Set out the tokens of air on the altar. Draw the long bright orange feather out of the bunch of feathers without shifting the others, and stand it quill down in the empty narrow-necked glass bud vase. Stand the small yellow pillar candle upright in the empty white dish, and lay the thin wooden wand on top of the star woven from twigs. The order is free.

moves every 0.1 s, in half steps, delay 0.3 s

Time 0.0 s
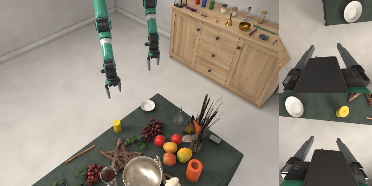C547 R447769500500600500426500433080e440665543 L516769567500600500426500432080e511663609

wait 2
L504502499
L510506496497500500500
L517510494493500499500
L523514491490500499500
L530518490487500499500e513526524
L538520490484500496500e513540538
L544520490482500496500e513546547
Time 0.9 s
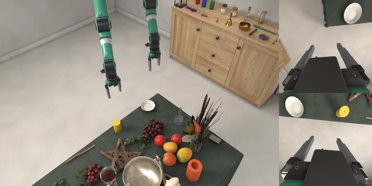C547 R447769500500600500426500433080e440665543 L518771566501600497426498432080e512666611

L549518493480500494500
L555514498479500493500
L559510502476500490500
L561504509474500489500
L564496518473498487500
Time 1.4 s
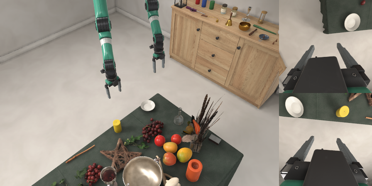C547 R447769500500600500426500433080e440665543 L528775565504599483426491433080e515676621

L565486525473498485500
L565476533473498482500
L561464541473498479500
L558454549474498478500
L553444555476498476500
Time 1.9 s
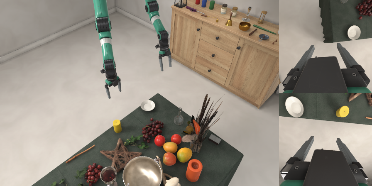C547 R447769500500600500426500433080e440665543 L543773569513592464425485435080e515688642

L548434559477496475500
L543424565477496475500
L537418568480496475500
L532412568483496475500
L525408566483494475500
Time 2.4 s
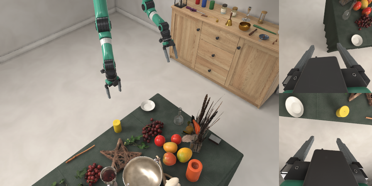C547 R447769500500600500426500433080e440665543 L555760582530580448424487436080e507694665

L519408564486494475500
L513410561487494476500
L512414554489494477500
L507422549491496480500
L506430542491496483500
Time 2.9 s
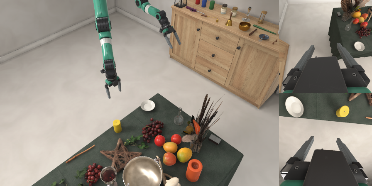C547 R447769500500600500426500433080e440665543 L560739597546566440424493435080e495693682

L503440537494496486500
L503452528494496489500
L502466518497498492500
L501480510
hold
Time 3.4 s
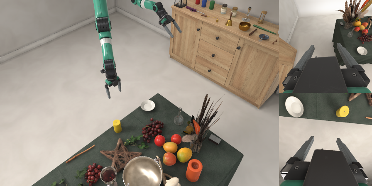C547 R447769500500600500426500433080e440665543 L561723606555556438426499433080e486689690

hold
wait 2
R492504500499504501500
R472512500496514504500
R443524500493528507500e475530523
R412534503489544511500e462550538 L499500501
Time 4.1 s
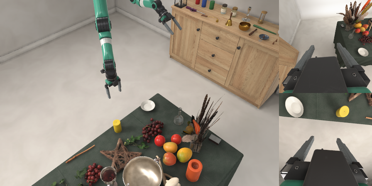C547 R447769500500600500426500433080e440665543 L561721608556554438426500433080e485689691

R383542511486558514500e454564555
R359546524482572519500e448564564
R338548539476584521500e448570581
R328544561469594523500e451570598
R322534583465600524500e460570615
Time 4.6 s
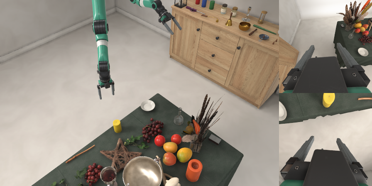C547 R426777502490599493408488464080e432674551 L561721608556554438426500433080e484689691

R327522604461602526500
R338508621458602526500
R357494637455600526500
R377478645452596526500
R399468648454588527500
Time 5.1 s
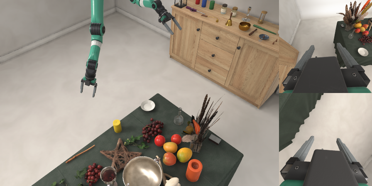C547 R388784521464592485414473543080e423689576 L561721608556554438426500433080e484689691

R422458639456580524500
R443454626461570523500
R460454609465558521500
R474460586472544517500
R483468562480532514500
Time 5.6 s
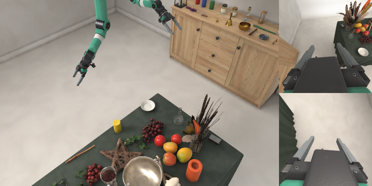C547 R366777553440579488465487593080e430694602 L561721608556554438426500433080e484689691

R490480535489518509500
R496490518
R497496506499502501500
hold
hold
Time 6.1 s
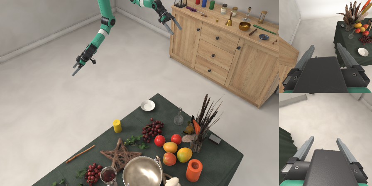C547 R362771566431571492488500599080e437694611 L561721608556554438426500433080e484689691

hold
B501498502
B504491507
B509482514
B515473521
R500500497 B519465527
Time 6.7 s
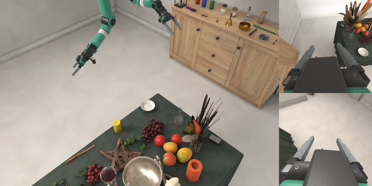C547 R362771564430571492488500599080e437693609 L561721608557554438427500432080e483689690

B523458533
B527452539
B530447544
B533443547
B534440549
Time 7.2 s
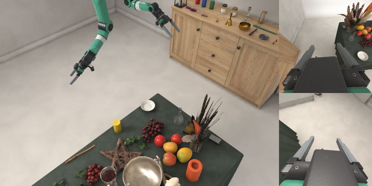C547 R363771533432571485478500598080e433694586 L556721597563554444434500425080e471688671

B535438550
B535438550
B535439549
B534441548
B531444545
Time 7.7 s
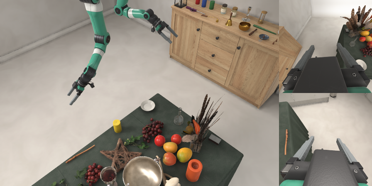C547 R374770482435571473461500592080e433694546 L552721578572554456448500415080e456689636

B528449541
B525455536
B521462531
B517470524
B512478517
